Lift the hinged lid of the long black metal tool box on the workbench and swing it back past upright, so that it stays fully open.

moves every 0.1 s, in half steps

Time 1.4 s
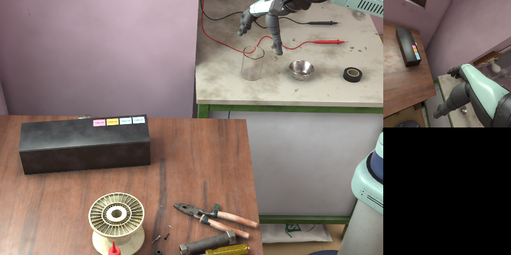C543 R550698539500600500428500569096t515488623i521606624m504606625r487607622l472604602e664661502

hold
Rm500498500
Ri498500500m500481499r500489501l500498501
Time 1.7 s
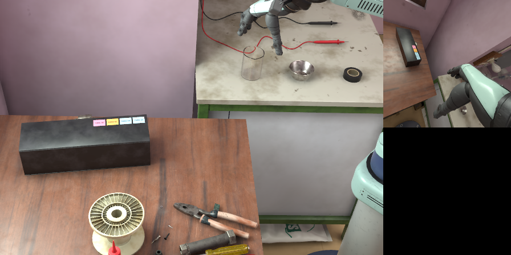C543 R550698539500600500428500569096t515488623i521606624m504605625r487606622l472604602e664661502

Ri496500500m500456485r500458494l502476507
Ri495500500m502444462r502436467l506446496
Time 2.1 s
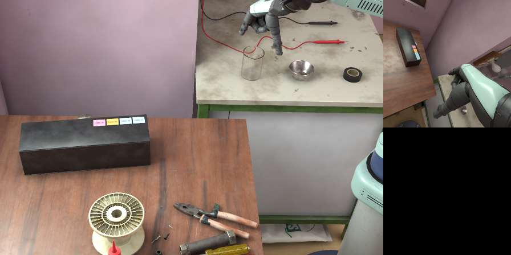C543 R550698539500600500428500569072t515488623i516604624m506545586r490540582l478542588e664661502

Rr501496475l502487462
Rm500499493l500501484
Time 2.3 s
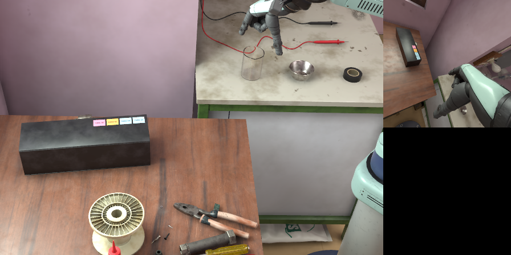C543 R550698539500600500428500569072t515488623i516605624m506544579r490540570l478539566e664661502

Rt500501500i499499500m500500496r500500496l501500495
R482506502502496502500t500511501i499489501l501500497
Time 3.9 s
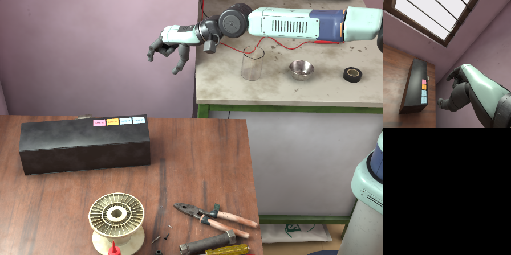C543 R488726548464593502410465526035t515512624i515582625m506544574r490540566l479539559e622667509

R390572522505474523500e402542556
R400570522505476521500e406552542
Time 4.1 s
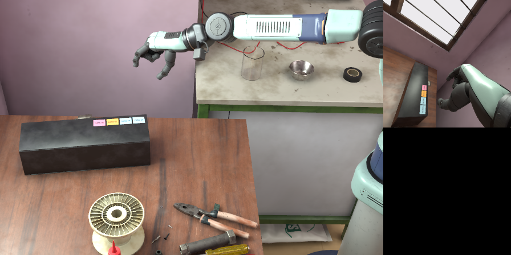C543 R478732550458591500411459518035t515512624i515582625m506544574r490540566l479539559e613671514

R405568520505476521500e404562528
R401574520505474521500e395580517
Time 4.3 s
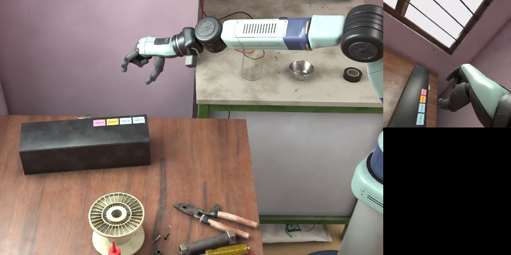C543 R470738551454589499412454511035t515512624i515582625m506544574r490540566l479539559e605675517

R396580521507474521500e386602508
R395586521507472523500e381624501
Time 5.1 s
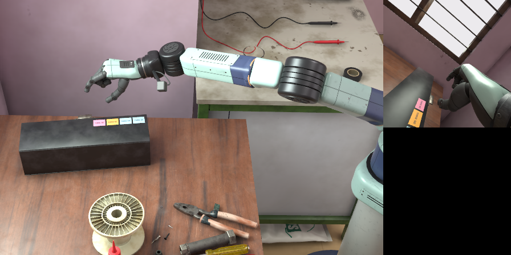C543 R444759555440579491422439489036t515512624i515582625m506544574r490540566l479539559e575711518

hold
hold
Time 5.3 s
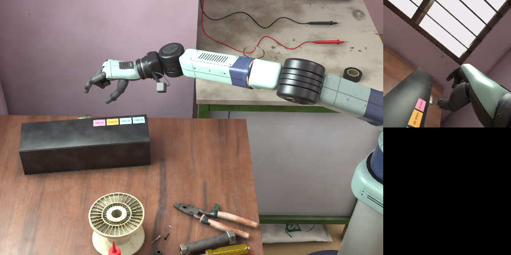C543 R444759555439579491422438488036t515512624i515582625m506544574r490540566l479539559e575712518

hold
R483514506e487530504
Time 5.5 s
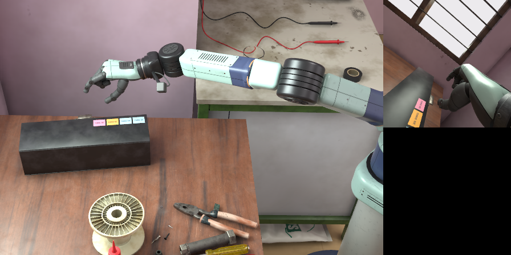C543 R444759555439579491422438488036t515512624i515582625m506544574r490540566l479539559e575712518

R464530512e474560515
R450558514
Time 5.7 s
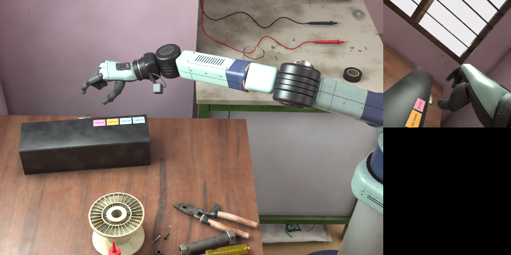C543 R440762556439579491422439488035t515512624i515582625m506544574r490540566l479539559e573716519

R450572512
R463578505
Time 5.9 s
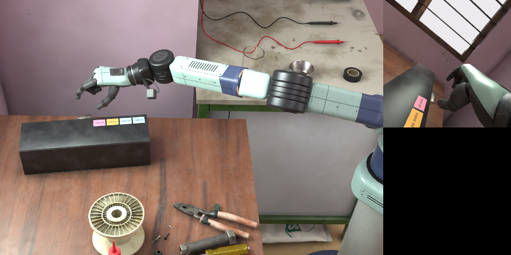C543 R436769557440579491422439488035t515512624i515582625m506544574r490540566l479539559e570724522

R479570503
R492558499
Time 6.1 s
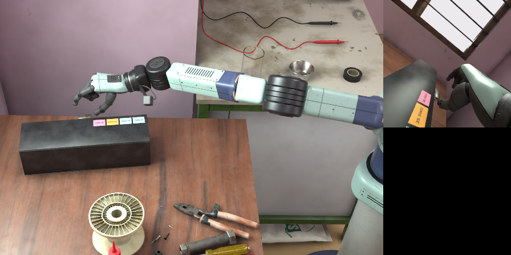C543 R434774557439579491422439488036t515512624i515582625m506544574r490540566l479539559e568729524

R498546500
R498530498
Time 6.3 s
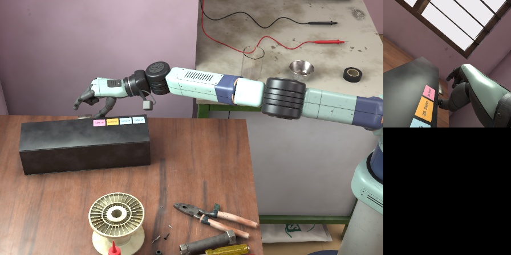C543 R434778557439579491422438488036t515512624i515582625m506544574r490540566l479539559e568731524

R498518498
hold
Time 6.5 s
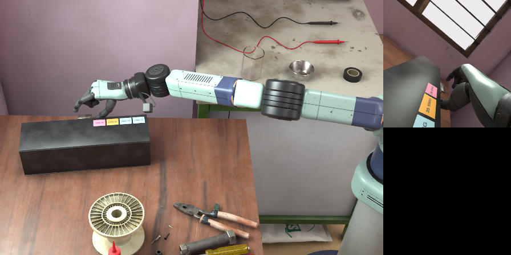C543 R434780557439579491422438488036t515512624i515582625m506544574r490540566l479539559e567733524

hold
hold
R488498496
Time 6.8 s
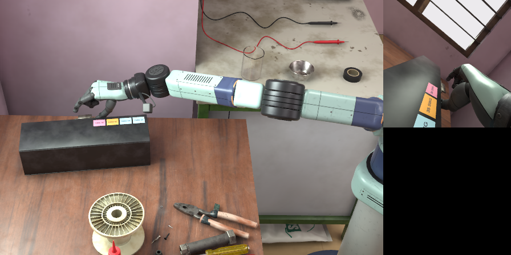C543 R434780557439579491422438488036t515512624i515582625m506544574r490540566l479539559e567733524

R476498495
R468500496
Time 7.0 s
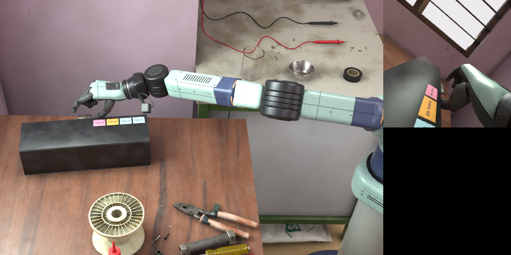C543 R432779557439579491422438488036t515512624i515582625m506544574r490540566l479539559e567734525

R470498496
R480486497504502501500
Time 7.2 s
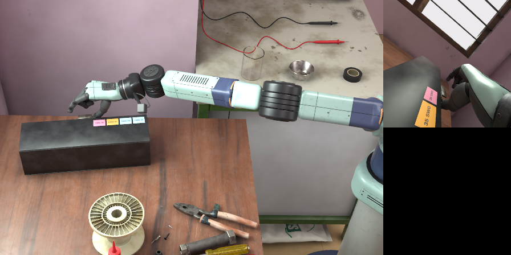C543 R430780556439579491422439488036t515512624i515582625m506544574r490540566l479539559e567737528

R490470497508500501500
R498452498512500502500
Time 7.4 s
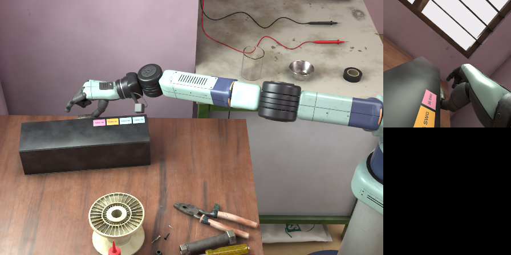C543 R429778556439579492422439487037t515511624i515582625m506544574r490540566l479539559e566737528

R501440494516500504500
R502432486518500502500t499502500
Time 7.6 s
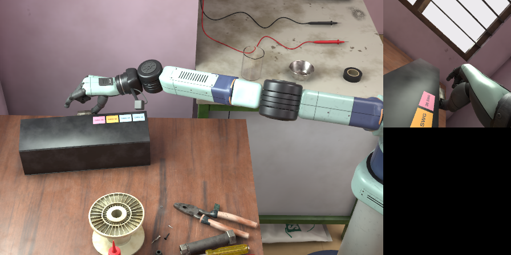C543 R429773556439579495423439485037t516511624i515582625m506544574r490540566l479539559e567735527

R503426478520500503500
R504424470522500503500t499503500
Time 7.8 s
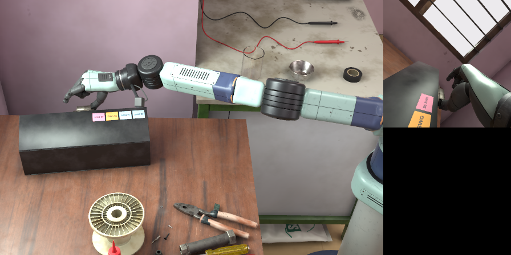C543 R429767555438578500423439481037t515510624i515582625m506544574r490540566l479539559e568732524

R505422458522500503500e516450452
R507426448524500503500t499504500
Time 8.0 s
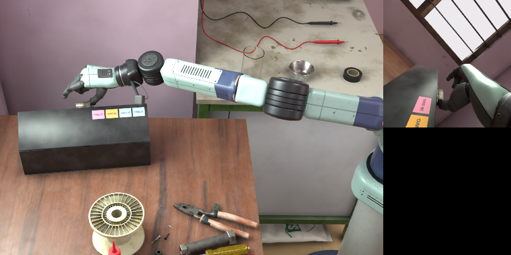C543 R429761552437577505424440477037t515511624i515582625m506544574r490540566l479539559e569728520

R510428439524500503500
R511438431524500503500
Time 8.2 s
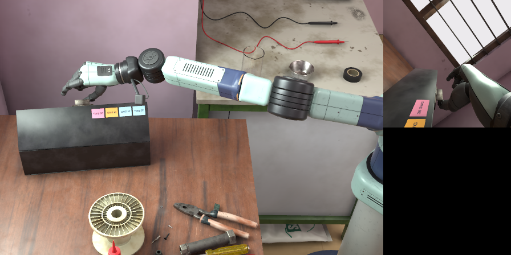C543 R430754547436576510424440473036t514512624i515582625m506544574r490540566l479539559e571724515

R512444423524500503500
R512456421522500503500t501502500
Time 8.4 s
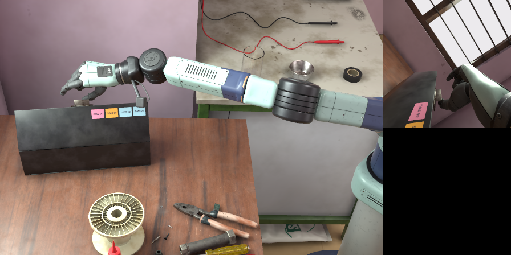C543 R431749541435575516425442469034t514513624i515582625m506544574r490540566l479539559e573721509

R512464419522500503500
R512476425520500503500t501501500
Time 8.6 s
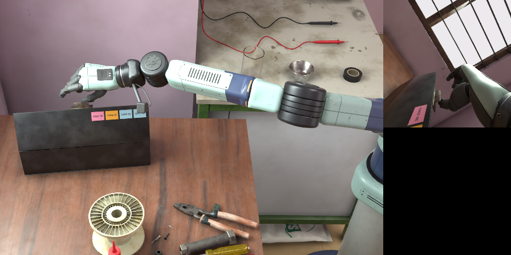C543 R432745534435573520426443465034t514514624i515582625m506544574r490540566l479539559e575719503

R509484427518500502500t501500500
R508492437516500502500t501499500
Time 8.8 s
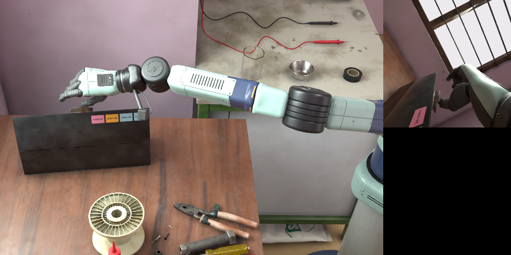C543 R433744528434571524426445462033t515514624i515582625m506544574r490540566l479539559e577718498

R507496444514500502500t501498500
R506500467t500498500
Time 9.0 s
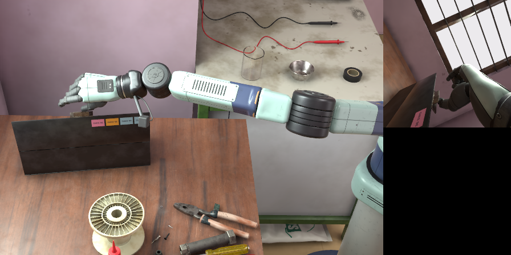C543 R433743524434570527426446460034t515514624i515582625m506544574r490540566l479539559e578718494

hold
hold
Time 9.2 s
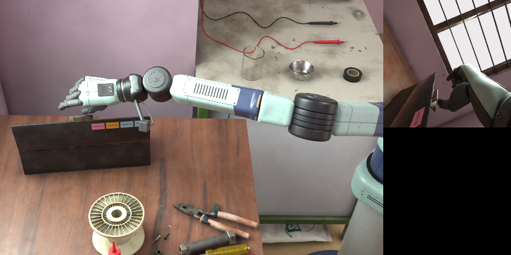C543 R434743521433569529427446458035t515513624i515582625m506544574r490540566l479539559e579718493

hold
Rt500494500i500505500
